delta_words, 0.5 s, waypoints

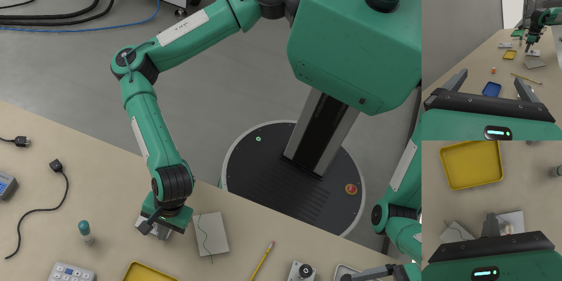R -11 1198 467, -9 98 -17, -92 -1 39, 0. L 406 1023 268, -95 29 -14, -3 35 94, 110. Camera 2040, 8 85 53, 100 -9 0

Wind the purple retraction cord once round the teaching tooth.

R right 35 down 5 away 49 tipnear 7 ccw 1 tipleft 3 L right 0 tipaway 0
